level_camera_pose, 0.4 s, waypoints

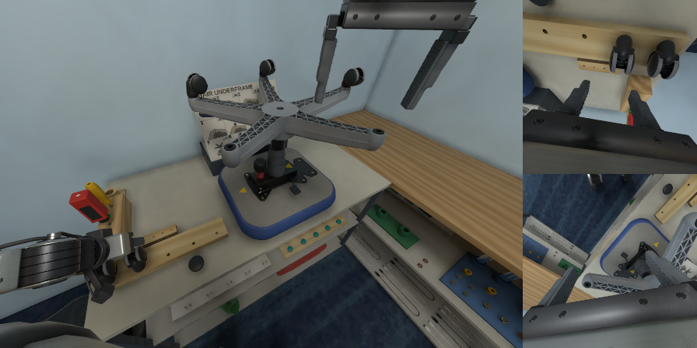R 145 89 253, 0 100 0, -98 0 17, 110. L -370 469 207, -18 85 50, -94 0 -34, 63. Base. Head 10 44. Camera 614, 0 69 72, 100 0 0
R536522313500600500402500517110 L408617302482585550406500466063 B500500500 E500500

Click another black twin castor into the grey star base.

L406623296476585547411500455063
